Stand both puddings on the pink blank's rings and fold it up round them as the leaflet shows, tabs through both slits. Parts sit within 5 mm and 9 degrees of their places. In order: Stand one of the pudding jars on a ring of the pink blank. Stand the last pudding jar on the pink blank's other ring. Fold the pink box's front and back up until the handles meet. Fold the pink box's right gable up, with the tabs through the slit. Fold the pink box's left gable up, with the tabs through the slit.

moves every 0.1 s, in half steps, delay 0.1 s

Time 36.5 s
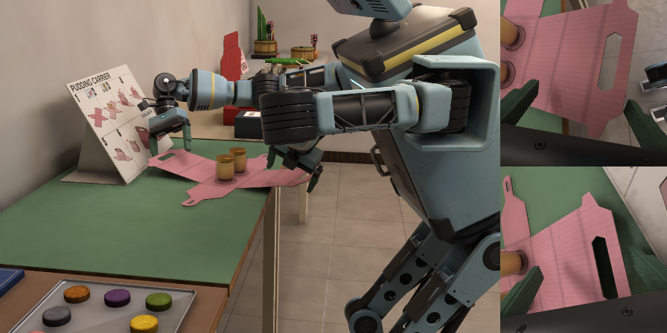C518 R446622663516578440419545538110e514584702 L526623616484579560580545462110e517562510

R532422484494500487500 L468420516506500513500e501444502
R540412484496500493500 L462410519504502507500e503424505
R545418481496502498500 L457420522504502502500e505430504
R549426476496504500500 L450428525505504497500
R554432473492504503500 L445432528507504496500
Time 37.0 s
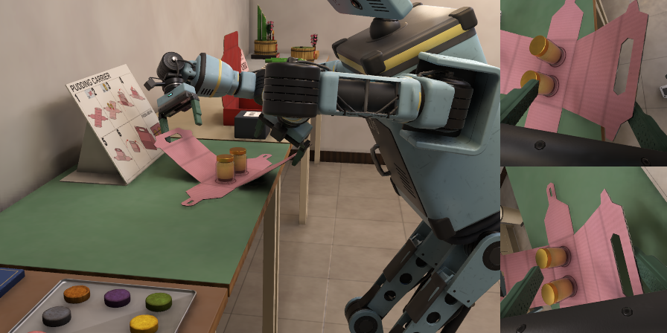C518 R455603659520575437422551537110e517581708 L516604620480575563577552463110e518549510

R560440471490504504500 L440440529510504496500
R564446471490504504500 L438446530510506496500
R566456470492504503500 L437454531508506497500
R563464469494504502500 L437464531506504498500
R558474472496502500500 L442476528
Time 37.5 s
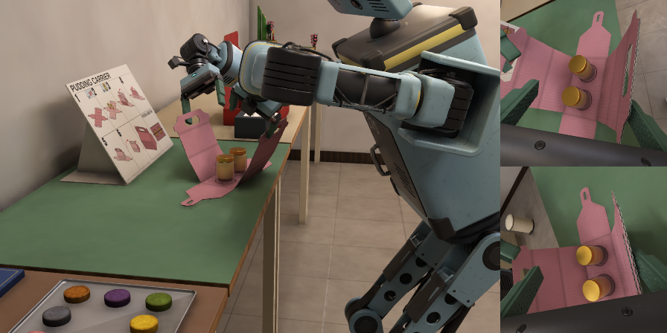C518 R472588651514571431422551537110e526583719 L500589629486571569577551463110e518544513

R552482477 L451486524502500499500
R546490480 L456492521501500497500
R542494480 L460498519497500492500
R542496480 L465508515487500475500
R539498480 L474520512479500459500
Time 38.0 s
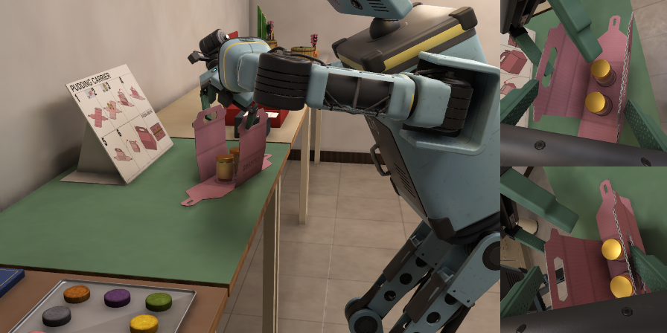C518 R486584644514570430422551536110e531584725 L486587635494574567582542461110e514548524

R529502486 L487522509479500456500
R519502493 L495520503481500460500
L498514501484500468500
L500512500488500474500
L498510501492500484500
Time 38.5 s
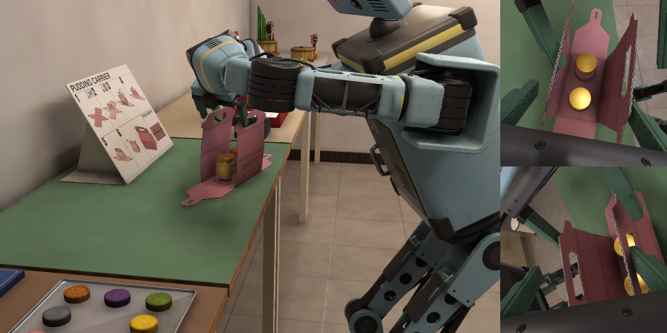C518 R491585642514570430422552536110e533585726 L484592636521582554590505457110e512552539

L498506501495500492500
L500504500497500495500
hold
hold
hold
R487498506 L497500499501498502460
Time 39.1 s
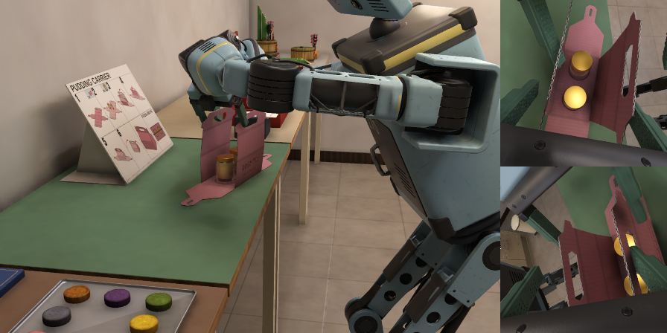C518 R491585642514570430422552536110e533585726 L484593636526582552590499456110e512553542

R473496517 L494502499501498502460
R467494530499500503500 L492504498500500500460
R473498543501502509500 L492504498500500500490
R503508567501502521500 L496504500500500500490
R535518584501502531500 L499506498500500500490
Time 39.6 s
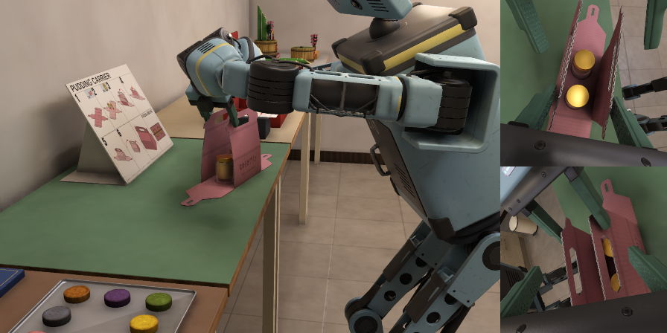C518 R485584648512571430421549537110e533584727 L483593636525582552590500457076e512553542

R547524581502504532500 L500506500498500501490
R543528567502504529500 L501504502498500501490
R536532560501502528460 L500504500500500500490
R531550544501502528460 L500504500502500499490
R524574527502502529460e595366530 L500502500500500500490
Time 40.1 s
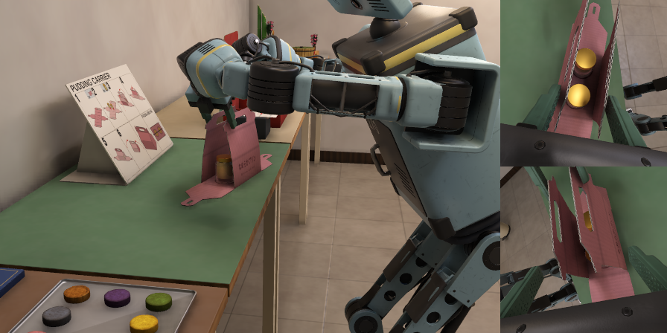C518 R496592670487571431411523540097e570567748 L483595635525582552590500457057e512554542

R519590514502502529460e558384508 L500502500500500500490
R513602509501504528460e529438501 L500500500500500500490
R507598500500502522460 L500500500500500500490
R501572494499502513466 L498500501500500500490
R497542492 L500502500500500500490
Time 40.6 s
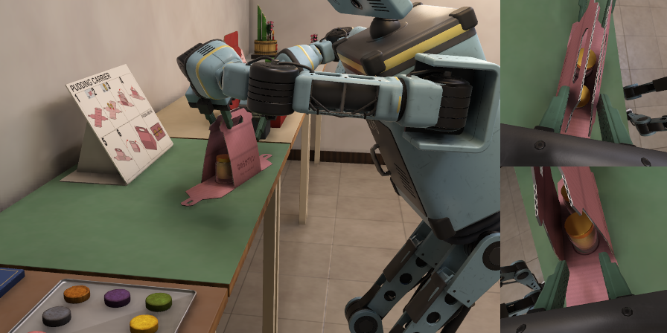C518 R499617672470567432409501541025e577555750 L483595635525582552590500457037e512554542

R497518495 L500500500500500500490
L500500500500500500490
L500500500500500500490
L500500500500500500491
L500498500500500500491
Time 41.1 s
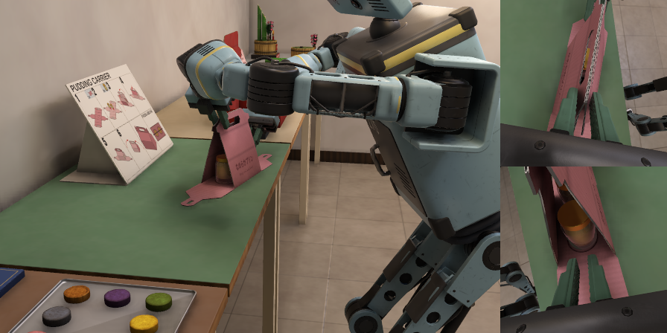C518 R499620671469567432409500542013e576557750 L483595636525582552590500457017e512554542

L500498500500500500495
hold
hold
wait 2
L500496500500500500490
hold
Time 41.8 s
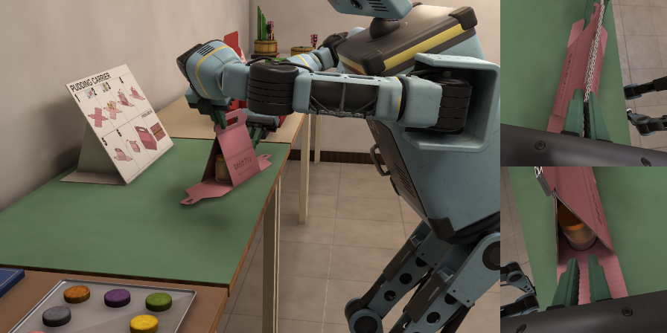C518 R499620671469567432409500542013e576557750 L483595636525582552590500457004e512554542

hold
hold
R497500492 L500500500
R493500485 L500502500
R489500476 L500504500
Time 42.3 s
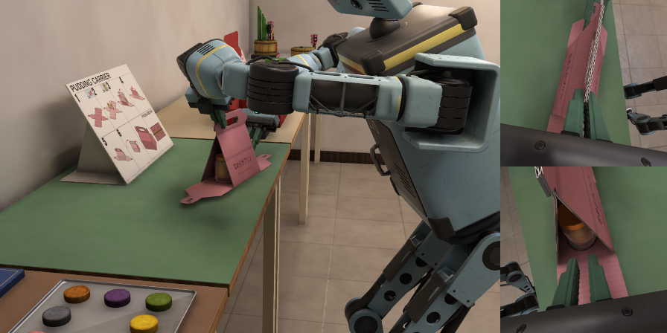C518 R498620670469567432409500542013e575559750 L483595636525582551590500457004e512554542

R487500473 L500506500
R488500474 L500508500
R491500482500500500540
R496500490500500500540 L501506502
R499500498500500500540
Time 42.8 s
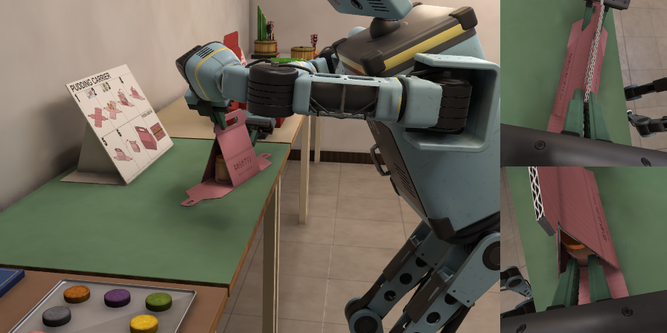C518 R496620664469567432409500542021e572568749 L482596635525581553590500457004e511555542

R500500500500500500530
hold
hold
R500506500502500499520
L501508502
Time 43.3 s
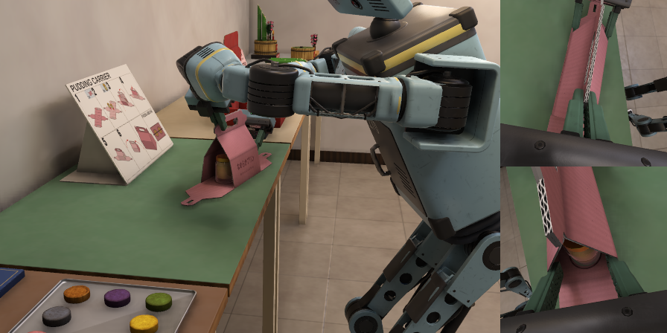C518 R496619664468566432409500542061e572568749 L483596635525582552590500457004e511555542

L500508500
L500512500
R500506500500500500490 L500514500
R501506502500500500490 L501512502
R502504506500500500490
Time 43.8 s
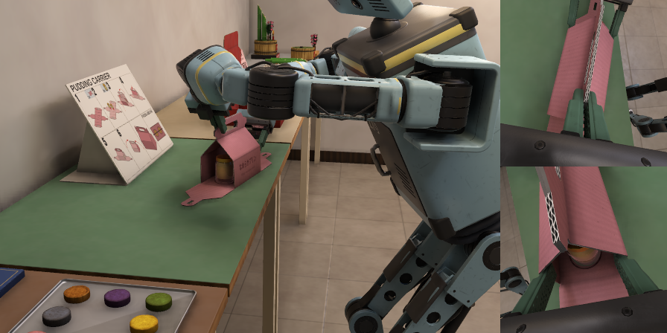C518 R496619664469567432409500542069e572568749 L482598635525581553590500457004e511556542

R507500515500500500486
R514498529502500499500
R524500553505500497500
R534504576510500496500
R539516587522500490500
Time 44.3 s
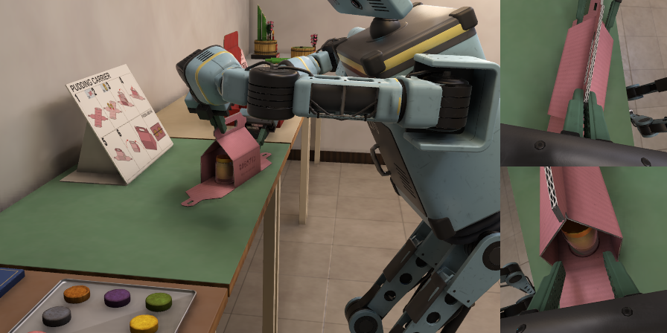C518 R500620673469569434409500542050e577552749 L482598635525581553590500457004e511556542

R540528588534500483500
R537534581538500481500
R532532572535498485500
R522522553526498488500
R513512532515500493500
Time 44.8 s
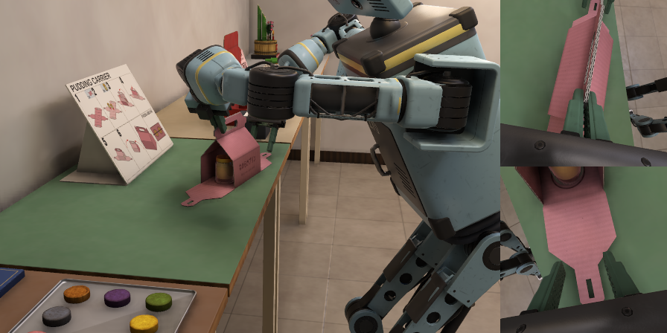C518 R510627694480588457409500542050e579538747 L482598635525581553590500457004e511556542

R505506516507500496500
hold
hold
hold
R502508503500502500500 L502514503
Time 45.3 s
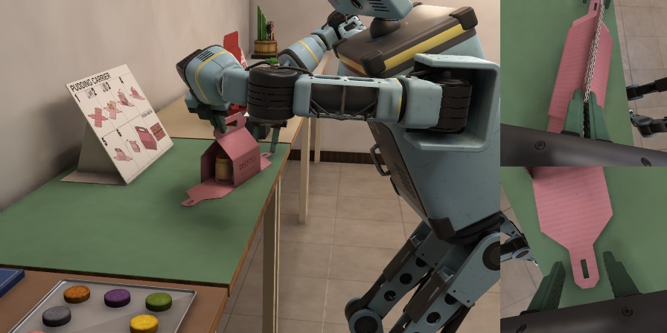C518 R511628696483591461409500542050e579537747 L482598635525581553590500457004e511556542

R505516504
R505520504 L502516503
R499518503 L502518503
R498510501
hold
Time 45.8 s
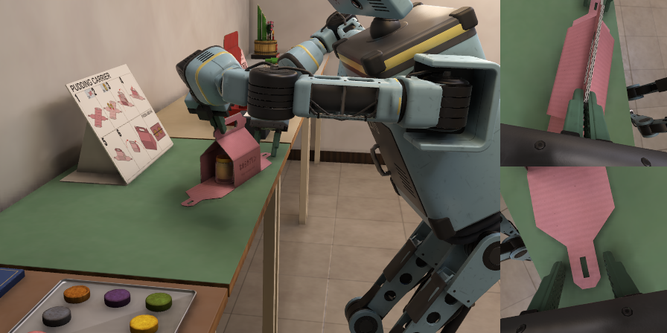C518 R511632697482591462410500543049e578538747 L482598635524581553590501457004e511556542

R500502500 L504514502
R500502500500500500475
hold
hold
hold
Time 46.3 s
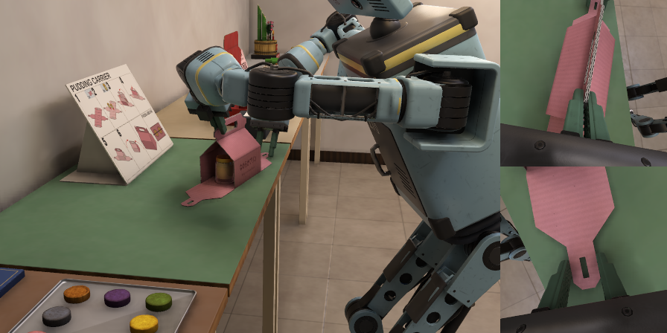C518 R511632697482591462410500543033e578538747 L482598635524581553590500457004e511556542

R500500500
R500490500
R499474498
R496454493
R492436488
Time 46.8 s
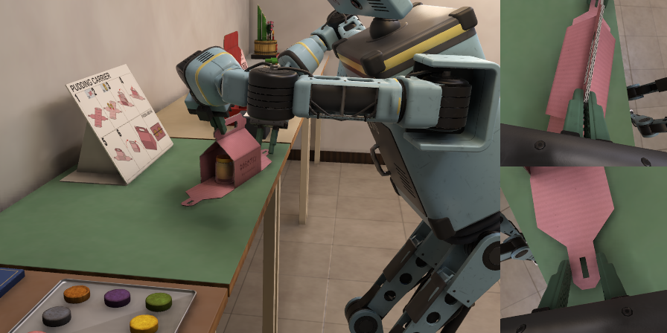C518 R511627697483591462410500543033e579535746 L482599635525581553590500457004e511556542

R487424475
R479418464
R473420451
R470430441
R467444433e457498492
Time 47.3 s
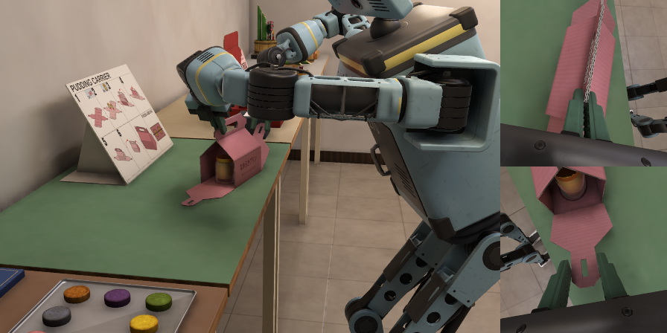C518 R506606686483591463410500543034e578530744 L482599635524581553590500457004e511556542

R464456428e444482483 Le499498503
R463468431
R466480436
R475492454
R483498470
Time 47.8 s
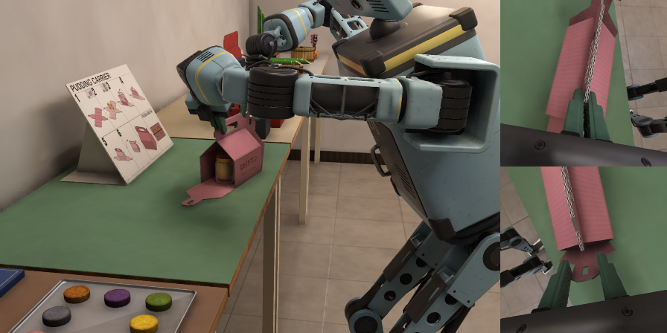C518 R499597671483591463410500543033e566523738 L483599635524581553590500457004e511556542

R490502485
hold
hold
hold
R496504498 L503512501
R493504493 L504512500
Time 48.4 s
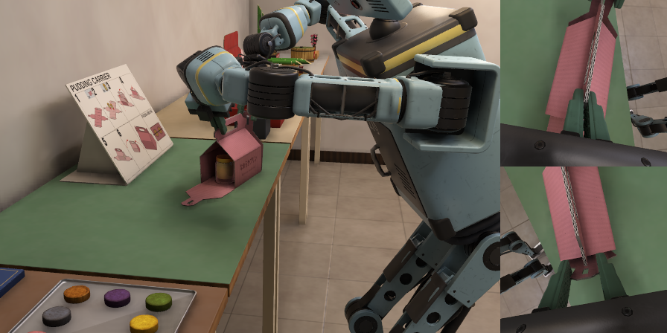C518 R498596667482591462410500543033e562520736 L483599635524581553590500457004e511556541

R491502487
R490504485
R491504487 L503510501
R494504490
R494504494
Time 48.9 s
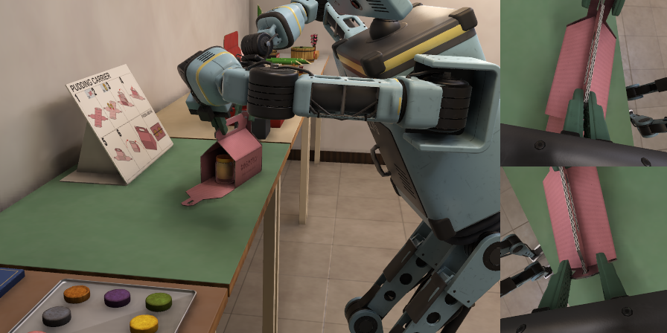C518 R496596664482591462410500543033e558518733 L483599635524581553590500457004e511556541

R495504496
hold
hold
L501508502497500499514
L501506502497500499540
L498498497498502501540
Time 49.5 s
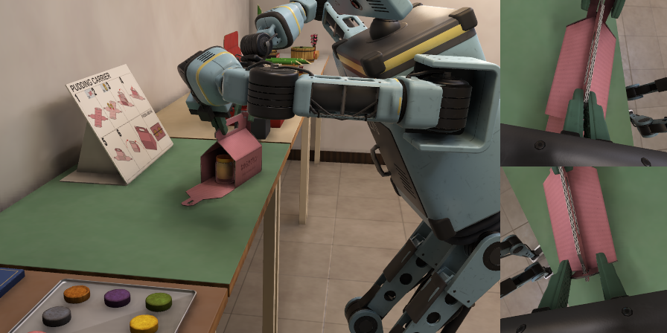C518 R496596663482591462410500543033e558518732 L483599635525582552591500458012e511556541

L491484482498502501531
L476466456498500501500
L465460430494500502500
L452482407489500505500
L446512392484500508500
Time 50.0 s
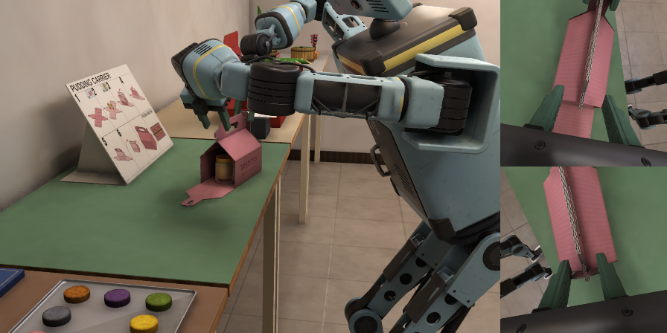C518 R496596663482591462410500543033e558518732 L478592624524584549590500457050e512551534

L448544396482500509500
L455566410485500507500
L468586439490500504500e502530477
L480598461e498538489
L488606477
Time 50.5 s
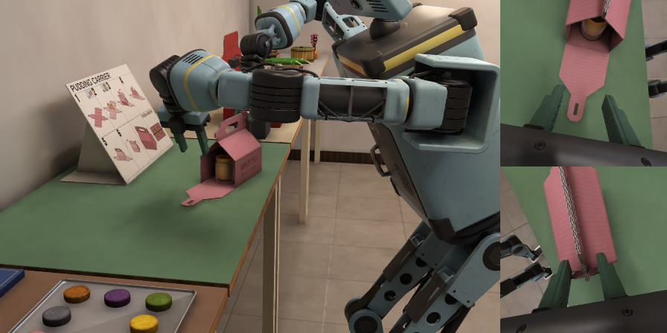C518 R496596663482591462410500543033e558518732 L466608601518590539590500457050e513558527

L491602482
L494578487
L496550493
L498524497
L499508498
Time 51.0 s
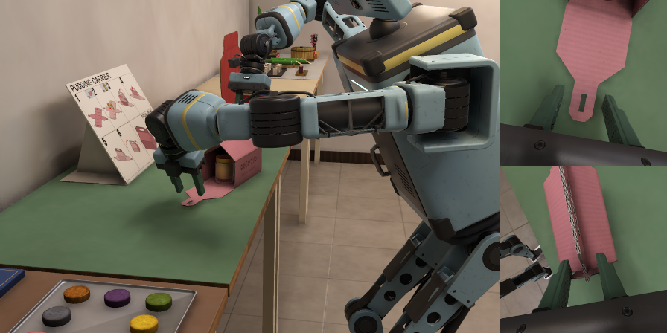C518 R495596663482591462410500543033e558518732 L465629597518590539590500457050e513567526

hold
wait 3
L499502503
hold
hold
hold
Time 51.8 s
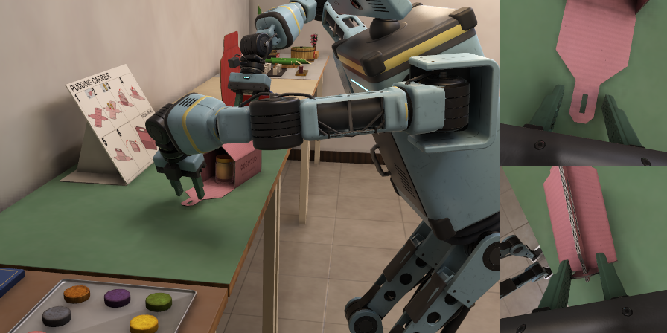C518 R495596663482591462410500543033e558518732 L464629597518590538590500457050e513568527

L501508494500498500500
L502514489
L502518492
L501518497
L500512500
hold
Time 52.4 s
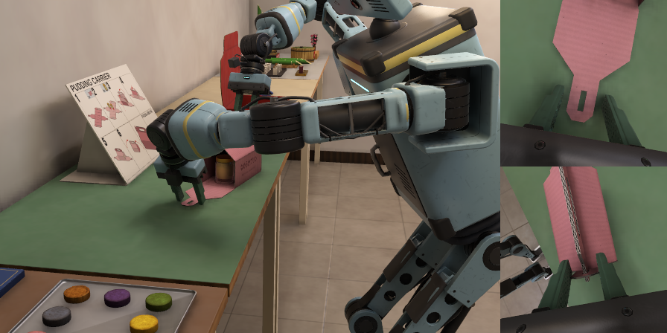C518 R495596663482591462410500543033e558518732 L465633596518590539591500458050e513569525

hold
L499504498499500498475
hold
hold
hold
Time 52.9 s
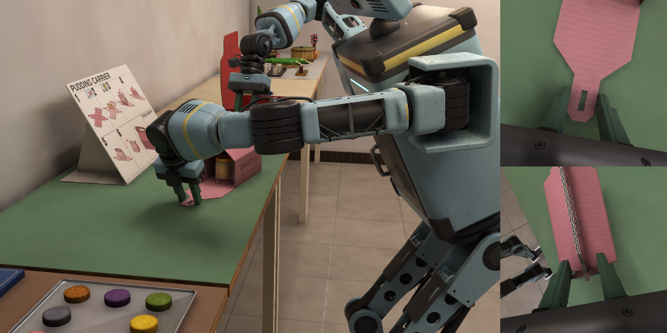C518 R495596663482591462410500543033e558518732 L465633596518590539591500458033e513569526

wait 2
L503498501
L503486501
L503464505
R500504500500500500500 L504444510500500500500
L510428520
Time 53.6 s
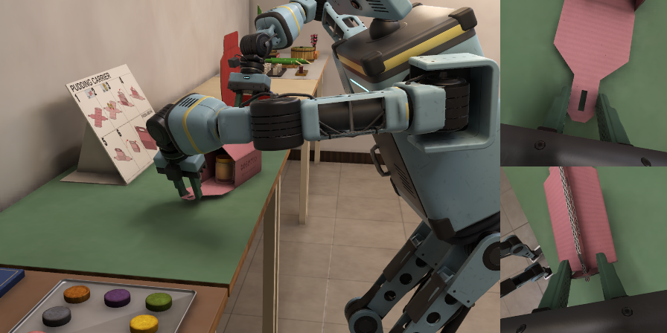C518 R495596663482591462409500543033e558518732 L465626596518591538591500458033e513566525

L516418532
L522416545
L527424557e496454527
L531436568
L535446577
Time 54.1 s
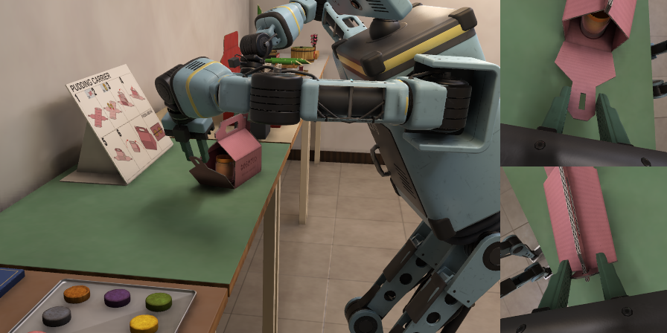C518 R495596663482591462409500543033e558518732 L471605608517591538591500458034e512554529

L537460576
L534476571
L528488558
L519496540
L512502523
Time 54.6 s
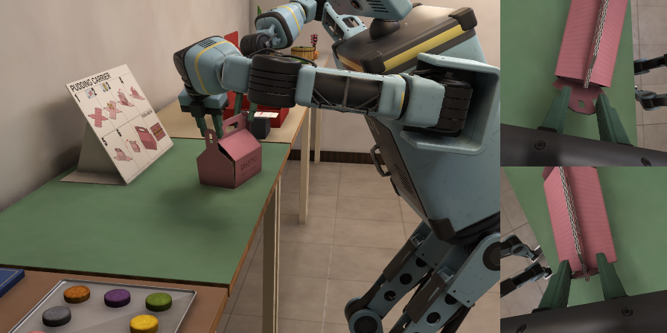C518 R496596663482591462410500543033e558518732 L478598624517591538591500458033e512549539

hold
R498504501 L502506503
hold
hold
L504504507
L506504513
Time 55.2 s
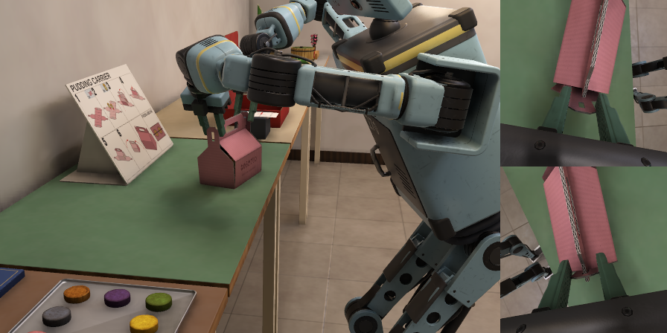C518 R496596663482591462409500543033e558518732 L479597625517591539591500458033e512549540

L508504516
L509504518
L508504516
L507504515
L504504510
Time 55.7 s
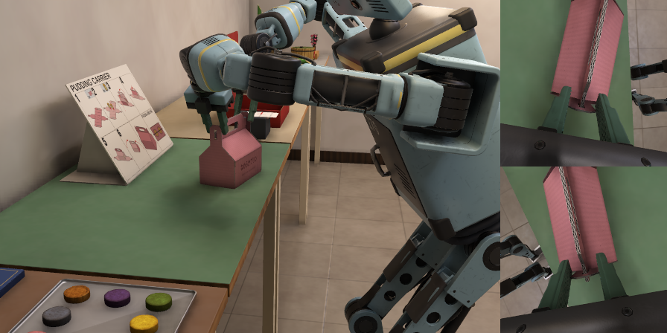C518 R495596663482591462409500543033e558518732 L480597629517591539591500458033e512549542

L504504507
hold
hold
hold
R500500500
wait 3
R500500500500500500515 L501504502500500500515
hold
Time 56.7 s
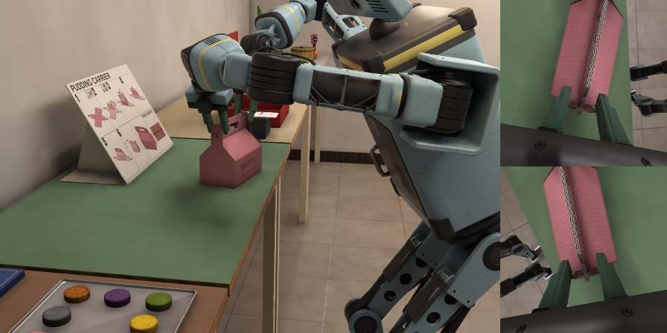C518 R496596663482591462410500543033e558518732 L481597630517591539591500458033e512549543

hold
hold
R499496503 L499496498
R502488506 L497484495
R505470511 L494466487
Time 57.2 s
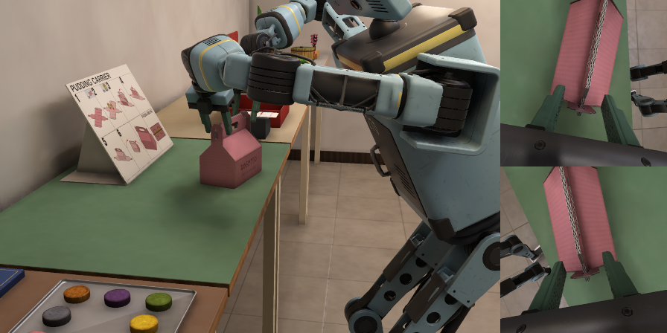C518 R495595663482591462410500543048e559518733 L481597630517591538591500458048e512548543

R514444522 L493442474
R530428533 L495428456
R552428545e578544545 L501428431
R566436548e576584556 L505436419
R565446546e549620554 L505446419
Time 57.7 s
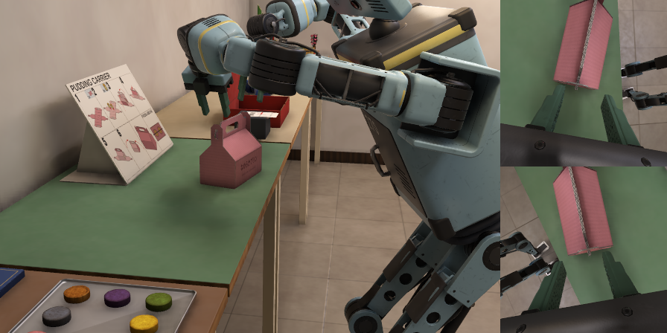C518 R504579672482590461409500543048e576528743 L480581618517591539591501458048e514540531

R555456541e512636542 L506456432499502498500
R538470530502500499500e489614524 L502468451
R523484518 L502482470
R511494510 L501492487
hold
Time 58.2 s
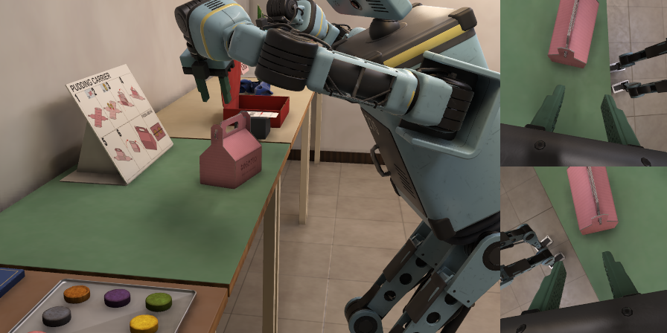C518 R515570680482590461409500542048e576553749 L481571604518591538591500458048e517537522

hold
hold
hold
hold
hold
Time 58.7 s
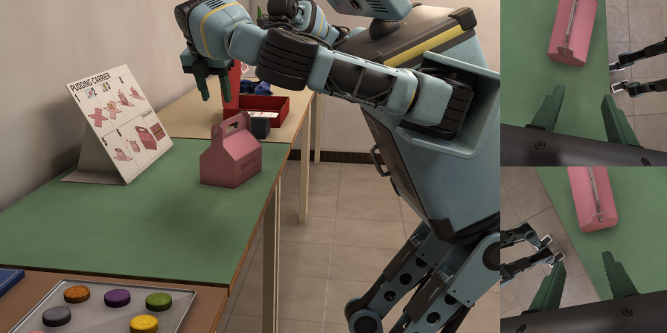C518 R515570680482591462409500542048e576553749 L481571604518591538591500458048e517537522

hold
hold
hold
hold
hold
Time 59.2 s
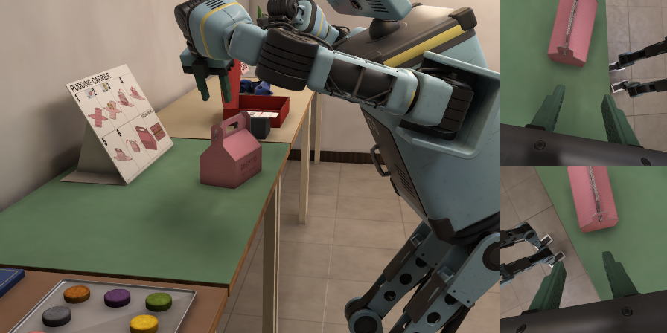C518 R515571680482591462409500542048e576553749 L481571604518591538591500458048e517537522

done
